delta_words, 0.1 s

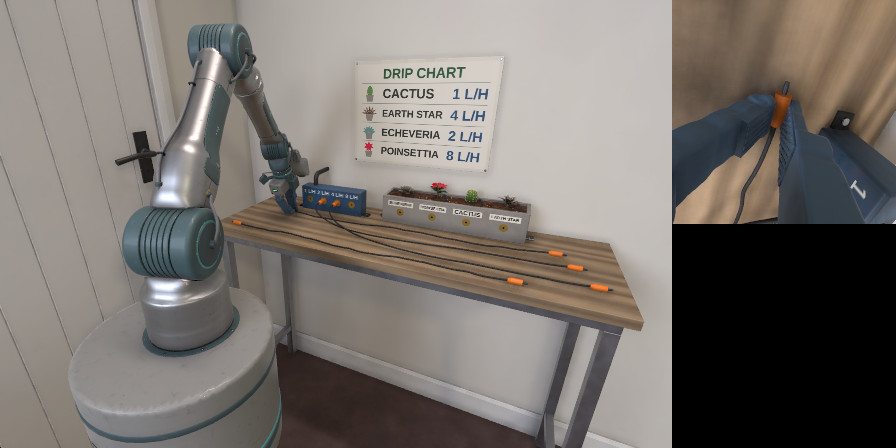R -158 420 1188, 13 93 34, 40 -36 84, 10. Base. Camera 432, 0 37 93, 100 1 0

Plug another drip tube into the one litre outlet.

R up 1 cw 1 tipleft 1 close 10 B500500500
